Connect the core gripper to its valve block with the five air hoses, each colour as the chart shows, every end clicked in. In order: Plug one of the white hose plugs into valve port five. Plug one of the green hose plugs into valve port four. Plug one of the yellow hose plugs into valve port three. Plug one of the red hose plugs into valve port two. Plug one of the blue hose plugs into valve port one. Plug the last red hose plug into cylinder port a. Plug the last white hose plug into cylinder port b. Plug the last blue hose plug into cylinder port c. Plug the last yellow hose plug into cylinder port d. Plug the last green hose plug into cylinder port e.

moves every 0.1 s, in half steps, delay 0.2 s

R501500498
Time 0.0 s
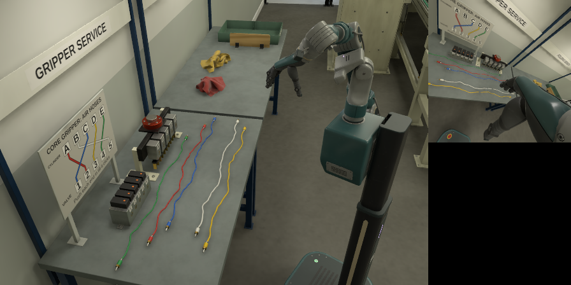C535 R556652541501600500422501562096t515488623i521606624m504606625r487607622l472604602e619628592

hold
Ri501500500r500489501l500498501
Ri502500500m501500500r500458494l502476507
Ri502500500m502500500r502437467l506446496
Rm502500500r503450448l507439468
Rl505462455
Rl501489465
Rl500500486
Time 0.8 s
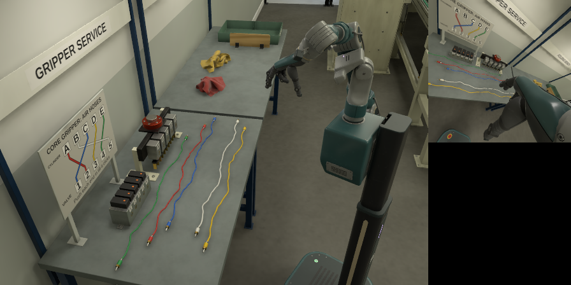C535 R556653541501600500422501562096t515488623i523605624m506606625r489543590l477549597e619628592

Ri500498501r500501495l500501494
R502498497t500506501i500491501m500494500
R502496497t500511501i500486501m500488500e510496494
R504494498t500512501i501488500m500488500e511496493
Rt500513500i501490500m500488500e507498497
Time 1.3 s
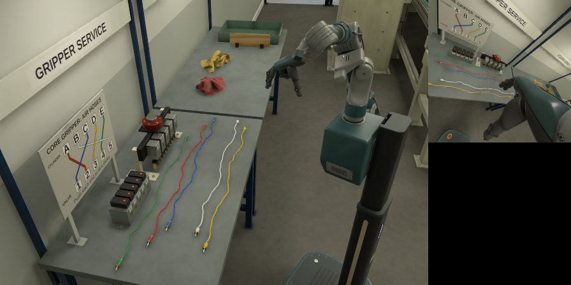C535 R556652541501600500422501562096t515489623i523602625m506605625r490540567l478538560e619628592

Rt500512500i500489500m500488500
Rt500513500i500489500m500488500
Rt500513500i500489500m500488500
Rt500511500i500488500m500488500
Rt500510500i500493500m500488500
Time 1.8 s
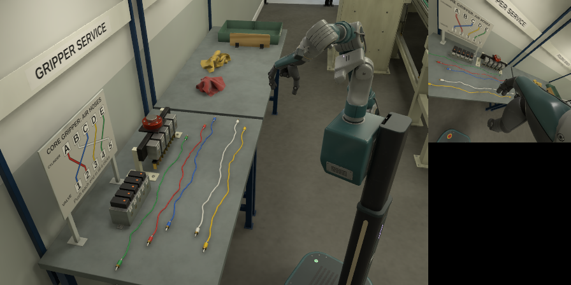C535 R556652541501600500422501562058t515509624i524582626m506584625r490540566l478539560e620628591

R502500497t500508500i500494500m500495500
Rt500502500m500495500
Rt500503500
Rt501510497i499493498m500493498r500500498l500501499
Rt500502500i500499500m500499500r500500499
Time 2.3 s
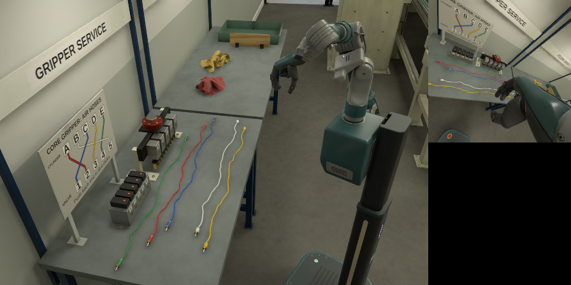C535 R556652541501600500422501562031t515523624i524569626m506571625r490540566l478539560e620628591

Ri500501500m500501500
R502490497r500500501l501500501e500488500
R502474497e500472500
R502458497e501460498
R501450498e500458496
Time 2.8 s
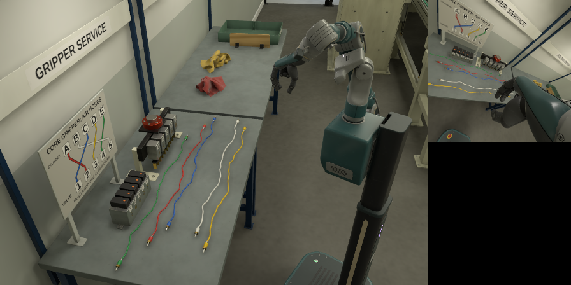C535 R556651541501600500422501562027t515526624i524568625m506568625r490540565l479539559e620627591

R503448499e499458497
R501454498e500458500
R501460498e500458500
R502460497e500460500
R502466497e501460503
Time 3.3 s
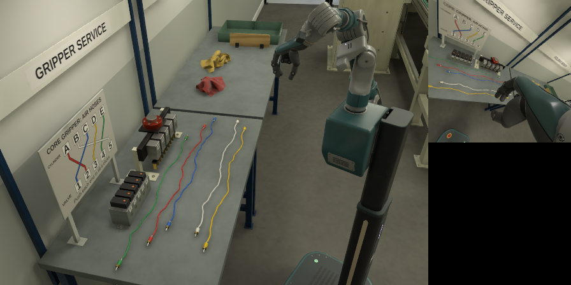C535 R556638541501600500422501562028t515525624i524568625m506568625r490540566l479539560e620616591

R501480498e501466505
Re500484504
hold
hold
hold
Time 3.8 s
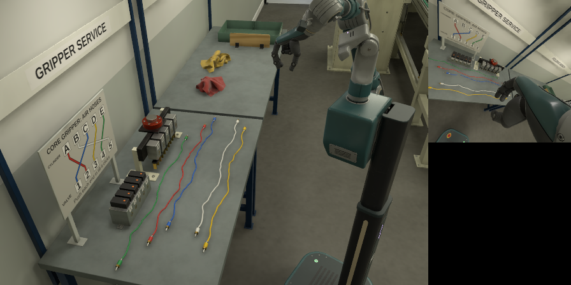C535 R556631541501600500421501562028t515525624i524568625m506568625r490540566l479539560e621607591

hold
B501500502
B503501509
B507502518
B511504528
B514505537
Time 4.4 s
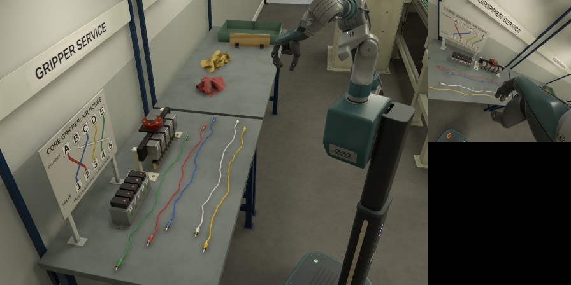C535 R556631540501600500421501561028t515525624i524568625m506568625r490540566l479539560e620607591

B517506545
B519507552
B522508558
B524509565
B526510570
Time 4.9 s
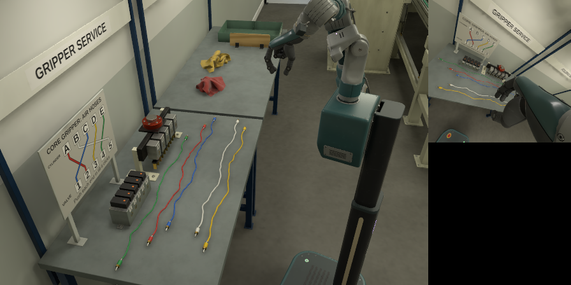C535 R549631531501600500413501549028t515525624i524568625m506568625r490540566l479539560e605607591

B527511574
B528511578
B529511580
B530511581
R504500498 B530512582
